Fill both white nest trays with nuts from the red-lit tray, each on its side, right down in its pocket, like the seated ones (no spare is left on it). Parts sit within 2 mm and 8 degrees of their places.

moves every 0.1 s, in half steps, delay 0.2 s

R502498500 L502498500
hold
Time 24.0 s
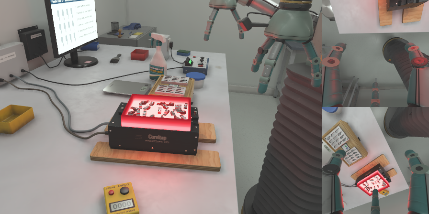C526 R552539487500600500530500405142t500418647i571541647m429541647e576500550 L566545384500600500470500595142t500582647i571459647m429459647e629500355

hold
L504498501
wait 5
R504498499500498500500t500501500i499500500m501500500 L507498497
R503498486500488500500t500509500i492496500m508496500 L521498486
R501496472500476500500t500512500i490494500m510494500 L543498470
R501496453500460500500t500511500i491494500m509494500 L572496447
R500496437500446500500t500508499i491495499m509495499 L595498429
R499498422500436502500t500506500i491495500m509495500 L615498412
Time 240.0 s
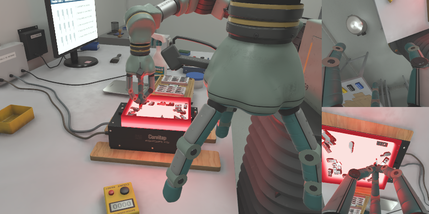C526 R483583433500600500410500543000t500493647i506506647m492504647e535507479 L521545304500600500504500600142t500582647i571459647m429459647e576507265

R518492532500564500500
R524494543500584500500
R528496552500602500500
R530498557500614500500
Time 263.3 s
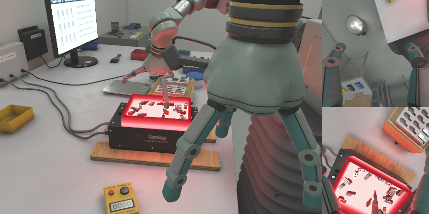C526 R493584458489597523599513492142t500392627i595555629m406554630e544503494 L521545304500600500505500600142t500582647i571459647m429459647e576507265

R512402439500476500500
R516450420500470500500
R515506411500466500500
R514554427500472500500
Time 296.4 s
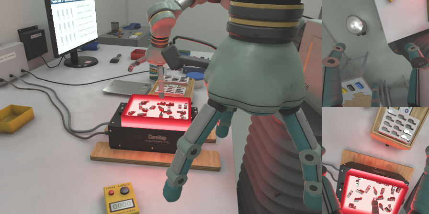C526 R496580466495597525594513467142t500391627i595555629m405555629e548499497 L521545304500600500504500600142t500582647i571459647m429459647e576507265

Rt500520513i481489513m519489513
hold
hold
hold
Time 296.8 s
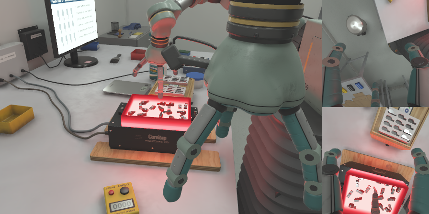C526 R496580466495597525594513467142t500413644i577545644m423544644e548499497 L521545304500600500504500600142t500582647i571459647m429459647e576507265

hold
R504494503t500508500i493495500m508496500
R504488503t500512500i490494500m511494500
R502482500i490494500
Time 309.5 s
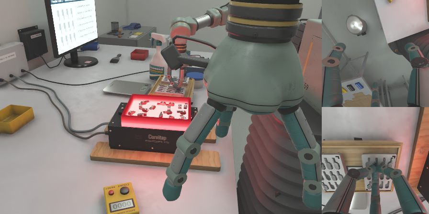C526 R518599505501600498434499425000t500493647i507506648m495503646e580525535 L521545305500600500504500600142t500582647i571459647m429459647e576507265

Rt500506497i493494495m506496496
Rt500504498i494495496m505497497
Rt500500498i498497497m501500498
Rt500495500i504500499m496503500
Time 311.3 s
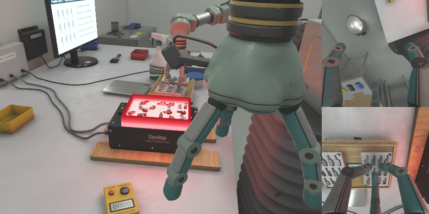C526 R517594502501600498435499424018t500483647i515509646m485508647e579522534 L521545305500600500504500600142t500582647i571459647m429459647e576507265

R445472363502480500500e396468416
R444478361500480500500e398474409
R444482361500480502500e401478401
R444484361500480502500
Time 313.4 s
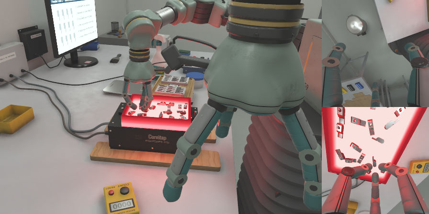C526 R483586426500600500468500405018t500483647i515509646m485508647e532515477 L521545304500600500505500600142t500582647i571459647m429459647e576507265

R503498505
hold
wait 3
R503510505
R503522505
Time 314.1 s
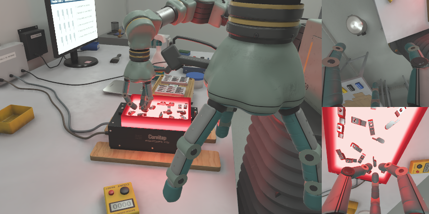C526 R483586426500600500468500405018t500483647i515509646m485508647e532515477 L521545304500600500504500600142t500582647i571459647m429459647e576507265

R503528505
R502524502
R502516502
R504510503t500505500i497498500m504498500
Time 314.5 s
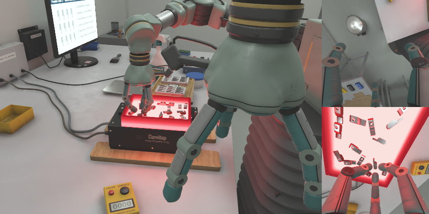C526 R483589427500600500468500405018t500483647i515509646m485508647e532517477 L521545304500600500504500600142t500582647i571459647m429459647e576507265

Ri496498500
Rt500506500i496498500m505498500
Rt500506500i496497500m505498500
Rt500505500i496497500m505497500
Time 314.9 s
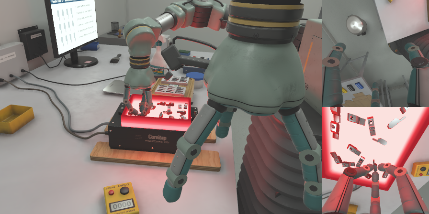C526 R484591427500600500468500405011t500487647i512507646m488507647e531519477 L521545304500600500504500600142t500582647i571459647m429459647e576507265

R502498500t500506500i496497500m505497500
Ri496497500m500500499
Rt500503498i497498498m503498498
Rt500506496i492496495m508495495
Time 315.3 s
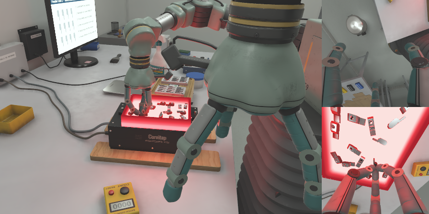C526 R483591427500600500468500405002t500493647i509505647m492505648e532518478 L521545304500600500504500600142t500582647i571459647m429459647e576507265

Rt500510493i487493491m513492492
Rt500511493i486492490m514492491
Rt500511494i487491491
Rt500509495i489492493m511493493
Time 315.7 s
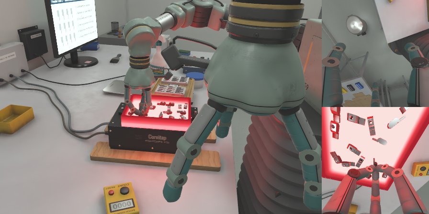C526 R483591427500600500468500405000t500493646i508506647m493504646e531519477 L521545304500600500504500600142t500582647i571459647m429459647e576507265

Rt500508496i490493494m510494494
Rt500509495i489492493m511493493
Rt500510494i488491491m512492492
R504498503t500511494i487491491m513492492
R504492503
R502482502t500510495i489491492m512493493
R502470502t500508496i491493494m509495494
R502460502
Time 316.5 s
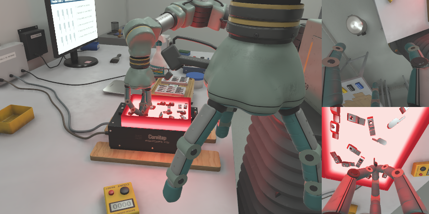C526 R484591427500600500468500405000t500493646i507506646m494504646e531518477 L521545304500600500504500600142t500582647i571459647m429459647e576507265

R504462501
R504468501m509495495
R502476500
R502484502
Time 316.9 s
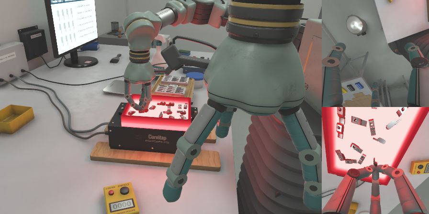C526 R483586427500600500468500405000t500493646i508506646m494504646e532516477 L521545304500600500504500600142t500582647i571459647m429459647e576507265

hold
hold
hold
R510494524500502500500
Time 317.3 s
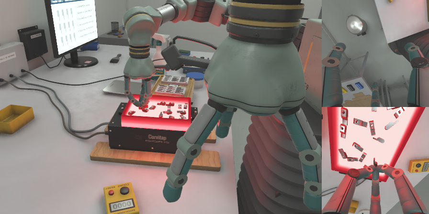C526 R483583427500600500468500405000t500493646i508506646m494504646e533514477 L521545304500600500504500600142t500582647i571459647m429459647e576507265

R515492548500504500500
R525492582500508502500
R530494608500510502500
R538496630500512502500
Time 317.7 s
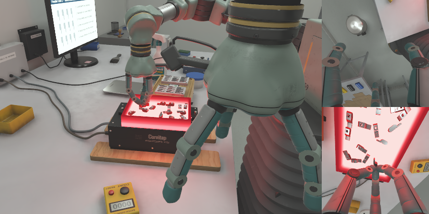C526 R485583431500600500467500406000t500493646i508506646m494504646e533513480 L521545304500600500504500600142t500582647i571459647m429459647e576507265

R541498643500514500500
R544500649500514500500
R544502651500514500500e570500601
R544504651500514500500
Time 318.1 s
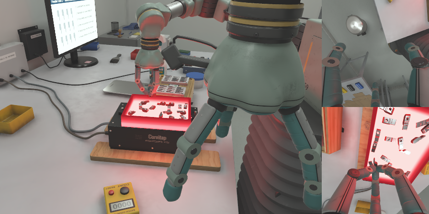C526 R490582451499600500460500408000t500493646i508506646m494504646e541513496 L521545305500600500505500600142t500582647i571459647m429459647e576507265

R544504651500514500500m509494494
R544506651502514500500
R544506651502514500500t500509495i490492493
R544508651502514500500
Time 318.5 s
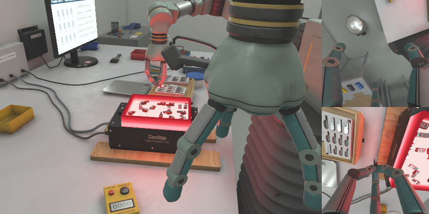C526 R497583476499600500453499412000t500493646i507506646m494504646e554513514 L521545304500600500504500600142t500582647i571459647m429459647e576507265

R544510649500514500500
R544512649500514500500m510494493
R544514649502514500500i489492493
R544516649502514500500t500510495m511493493
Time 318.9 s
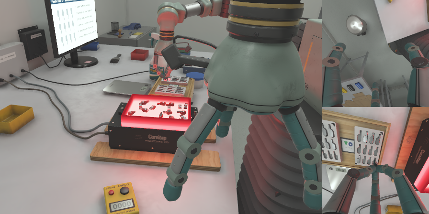C526 R504585500498600500446499416000t500493646i507506646m494504646e568516526 L521545305500600500504500600142t500582647i571459647m429459647e576507265

R543520647502514500500
R539524634502512500500
R534526617502512500500
R527528589
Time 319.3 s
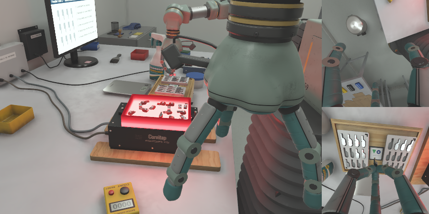C526 R511588525498600501440499420000t500493647i507506646m494504646e581521534 L521545305500600500504500600142t500582647i571459647m429459647e576507265

R520526563502506500500
R513522537
R506514520
R505508507
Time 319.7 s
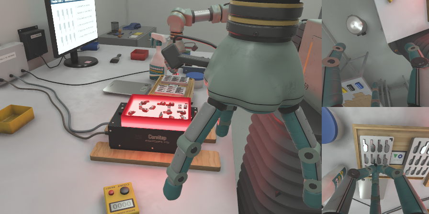C526 R515593539498600501436500423000t500493647i507506646m494504646e586525537 L521545305500600500504500600142t500582647i571459647m429459647e576507265

hold
hold
hold
hold
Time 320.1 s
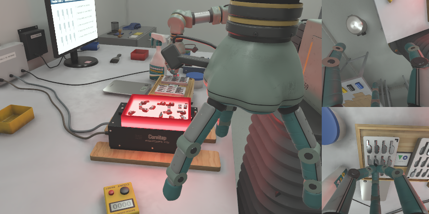C526 R516595541498600502436500423000t500493647i507506646m494504646e587526538 L521545305500600500504500600142t500582647i571459647m429459647e576507265

hold
R501496496
hold
R501496496500500502500
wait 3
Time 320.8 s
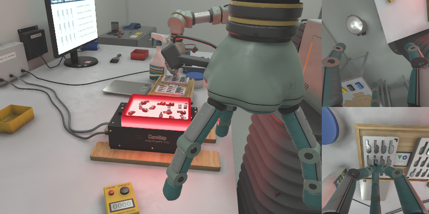C526 R515595540498600502436500423000t500493647i507506646m494504646e587526538 L521545305500600500504500600142t500582647i571459647m429459647e576507265

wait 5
R504504499500502500500
R504510499
R504512499498502500500
R502510498
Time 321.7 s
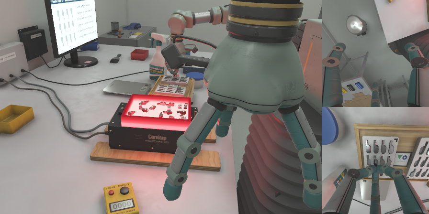C526 R516595540497600501436499423000t500493647i507506646m494504646e587526538 L521545305500600500504500600142t500582647i571459647m429459647e576507265

R502508498
R502508498
R502506498
R502504498
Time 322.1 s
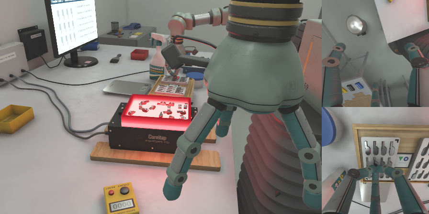C526 R516598540498600501435499424000t500493647i507506646m494504646e587527538 L521545305500600500504500600142t500582647i571459647m429459647e576507265

hold
hold
hold
Rm511494493
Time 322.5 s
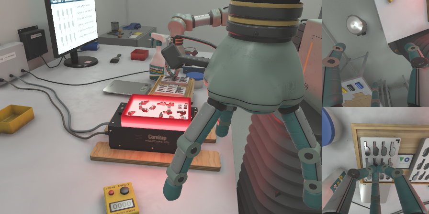C526 R516599540497600500435499424000t500493647i507506646m494504646e587528538 L521545305500600500504500600142t500582647i571459647m429459647e576507265

Rt500506496i493494495m507496495
Rt500498499i500498499m500500499
Rt500494500i504501500m494503501
Rt500493500i505501500
Ri504502501
Rt500498500
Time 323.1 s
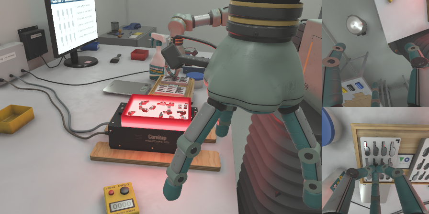C526 R516599540497600500435499424002t500491646i508505646m493504646e587528538 L521545305500600500504500600142t500582647i571459647m429459647e576507265

hold
Rt500497500i503502500m497502500
R502494498
R502488498
R502480498
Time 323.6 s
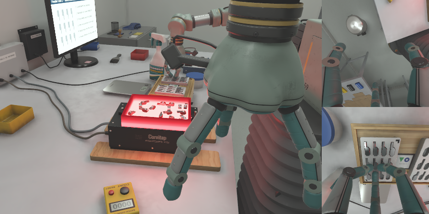C526 R516599540497600500435499424012t500486646i512507647m488507647e587528538 L521545305500600500504500600142t500582647i571459647m429459647e576507265

R502470492502498500500
R496458456502484500500
R491450413500468498500
R486452375500454498500
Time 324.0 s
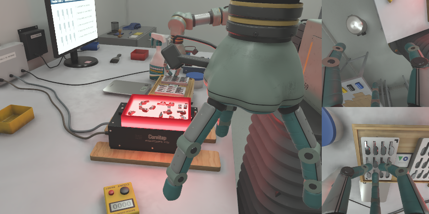C526 R516596540497600501435499424018t500483646i514509647m486508647e587527538 L521545305500600500504500600142t500582647i571459647m429459647e576507265

R484462354500448498500
R483470348500444498500
R483476346500444498500
R485482346500444498500e427468455
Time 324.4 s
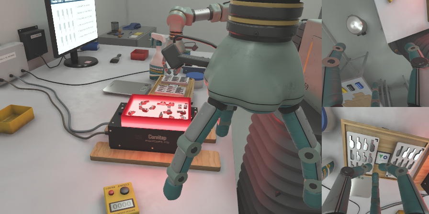C526 R513590523498600501453500412018t500483646i515509647m486509647e584523536 L521545305500600500504500600142t500582647i571459647m429459647e576507265

R486484344500442500500
R486486344500442500500
R484486344498442500500
R484488344498444498500
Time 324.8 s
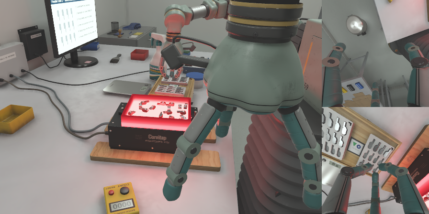C526 R510586498499600501483501401018t500483646i515509647m486509647e573518530 L521545305500600500504500600142t500582647i571459647m429459647e576507265

R484490344498442498500
R484492344498442500500
R486494344498442500500e414480400
R486494344498444500500e417484392
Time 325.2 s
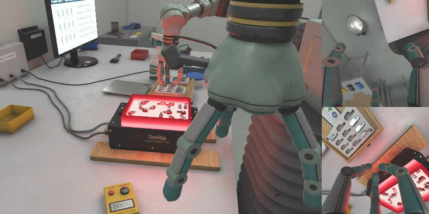C526 R506585473499600501515501401018t500483646i515509647m486509647e559514519 L521545305500600500504500600142t500582647i571459647m429459647e576507265

R483496348500444500500
R487498361500448500500
R487500377498454500500
R491502402498464500500
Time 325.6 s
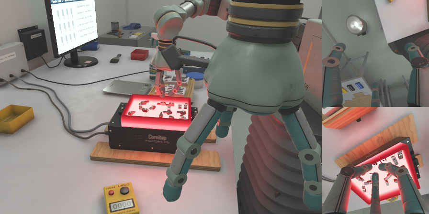C526 R503584448500600501546501411018t500483646i515509647m486509647e546511502 L521545304500600500505500600142t500582647i571459647m429459647e576507265

R494504427498472500500
R497504455
R499504475500490500500
hold
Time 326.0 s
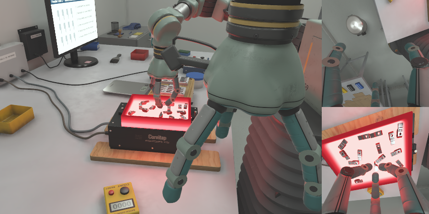C526 R501585430500600500565500424018t500483646i515509647m486509647e538511488 L521545304500600500504500600142t500582647i571459647m429459647e576507265

R503500496
hold
hold
hold
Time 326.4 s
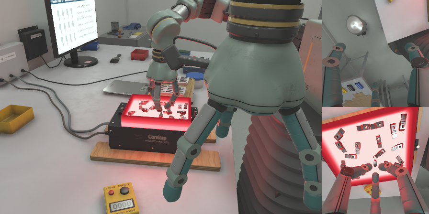C526 R500585426500600500568500427018t500483646i515509647m486509647e536512485 L521545304500600500505500600142t500582647i571459647m429459647e576507265

hold
hold
R501498504
R503498507
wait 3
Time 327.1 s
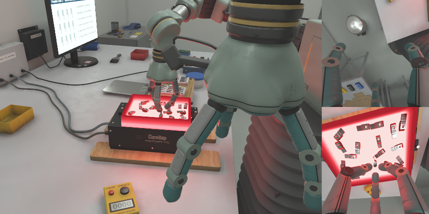C526 R500586426500600500568500427018t500483646i515509647m486509647e536512485 L521545304500600500504500600142t500582647i571459647m429459647e576507265

hold
R502510500498498502500
R500522500498496502500
R502528502
R502526502500498500500
